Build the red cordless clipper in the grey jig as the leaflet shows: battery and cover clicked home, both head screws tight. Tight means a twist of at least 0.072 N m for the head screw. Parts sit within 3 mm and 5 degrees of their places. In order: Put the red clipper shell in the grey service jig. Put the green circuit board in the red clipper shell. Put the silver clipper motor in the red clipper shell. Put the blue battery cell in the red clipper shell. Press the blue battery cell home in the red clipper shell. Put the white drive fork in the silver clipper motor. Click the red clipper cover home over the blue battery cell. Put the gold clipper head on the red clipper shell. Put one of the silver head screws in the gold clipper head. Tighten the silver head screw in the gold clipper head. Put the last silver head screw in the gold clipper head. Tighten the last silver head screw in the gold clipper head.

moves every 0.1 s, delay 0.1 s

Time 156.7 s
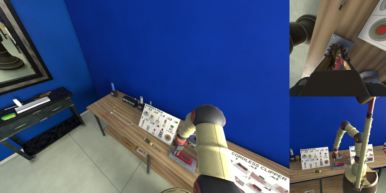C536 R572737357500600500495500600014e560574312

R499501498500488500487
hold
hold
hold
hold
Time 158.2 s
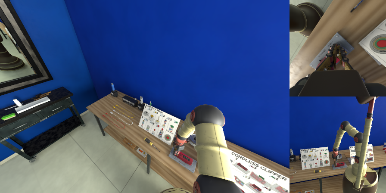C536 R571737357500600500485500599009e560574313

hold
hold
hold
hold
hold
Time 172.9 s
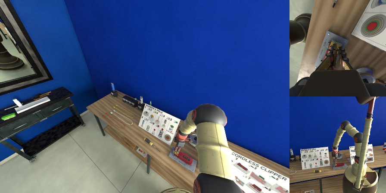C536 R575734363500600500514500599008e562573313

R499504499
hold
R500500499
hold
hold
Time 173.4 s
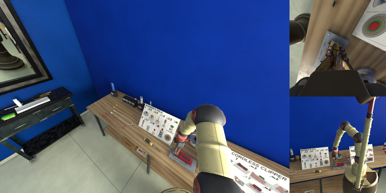C536 R575735363500600500514500599008e562574314

hold
R499500499
R499502500
hold
R500501499
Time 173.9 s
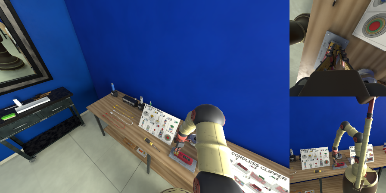C536 R575736363500600500514500599008e562575315

hold
hold
R500500500500525500500
R501499502500550500500
R501499502500559500500
R502499501500559500500
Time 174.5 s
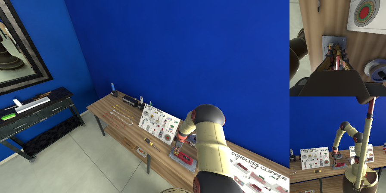C536 R576736364500600500567500574008e563575315

R502499500500559499500
R503499500500559499500
R503499499500559499500
R503499498501559499500
R503499498500558499500
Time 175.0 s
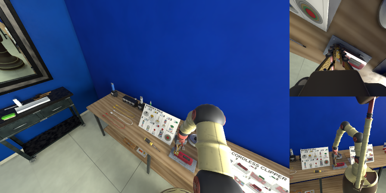C536 R577736364500600500596500472008e563575315

R503499497500558500500
R502499497500559500500
R502499496500559499500
R501499496500559499500
R500499496500559499500
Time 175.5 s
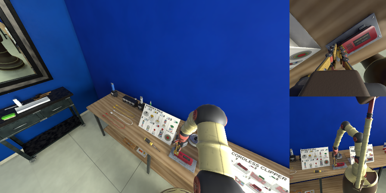C536 R578736363500600500528500404008e564575314

R499499496500559499500
R499499496500558499500
R498499496500558500500
R498499496500559500500
R497499497500559500500
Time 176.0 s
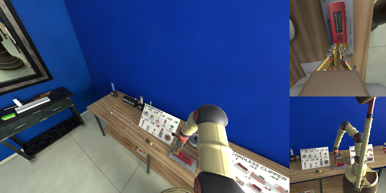C536 R578736362500600500419500441008e564574313

R497499498500555499500
R498499498500534500500
R499499498500512500500
hold
hold
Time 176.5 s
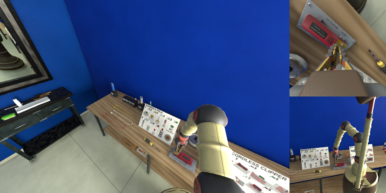C536 R577736361500600501400500490008e563574313

R500499499500500500510
R500499499499500500506
hold
R500499499500500500500
hold
hold
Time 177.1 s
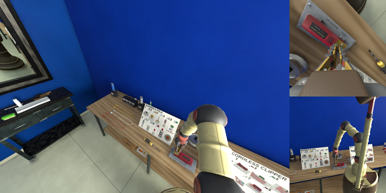C536 R577736361500600500400500490012e564574314

hold
R499498499
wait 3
R499497499
R499496499500496500500
R501497500500475500500
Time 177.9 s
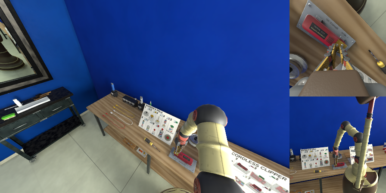C536 R577736361500600500401500489014e563574313

R502498500500453500500
R502499501500443500500
R502498501500441501500
R502498501500441501500
R501499502500441501500
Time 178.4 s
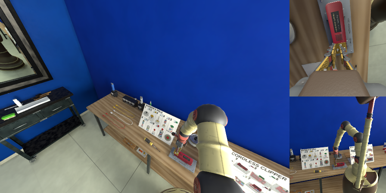C536 R578735362500600500448500415014e564574314

R500499502500441500500
R499498502501442500500
R498498501500442501500
R498499501500441501500
R498499502500441500500
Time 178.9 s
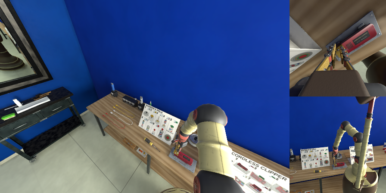C536 R578735364500600500554500416014e564575315

R497498501500441500500
R496498500500441500500
R497498499500441501500
R497498499500441501500
R497498498501442500500
